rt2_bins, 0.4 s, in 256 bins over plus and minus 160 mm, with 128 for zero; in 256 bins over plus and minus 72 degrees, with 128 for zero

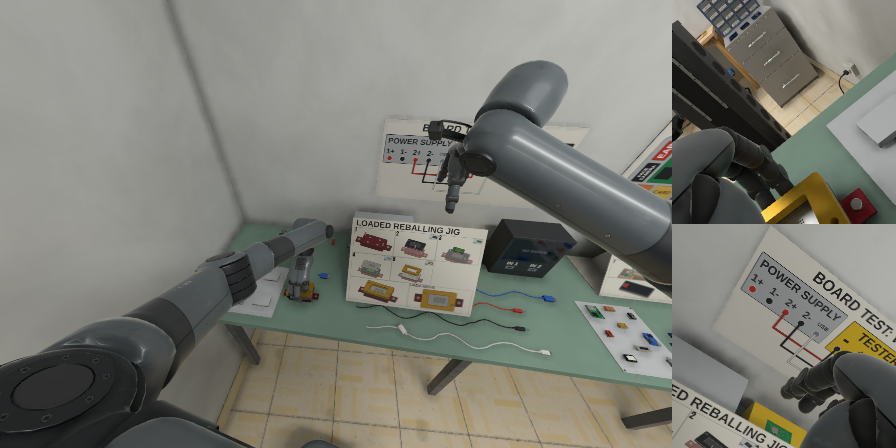R 597 -88 475, 0 0 -100, 100 0 0, 96, tips 17 -13 122, 29 106 123, 6 107 125, -18 107 121. L 531 279 39, -2 -2 -100, 99 15 -3, 53, tips 17 -11 124, 27 -80 125, 6 -80 124, -14 -42 57. Base. Camera 130 24 742, 72 22 -66, 29 -96 0

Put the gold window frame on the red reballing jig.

0 128 128 128 128 128 128 0 128 128 128 128 128 128 128 128 128 128 128 128 128 129 128 128 128 128 98 128 132 128 128 124 128 128 124 128 128 128 129 128 128 128
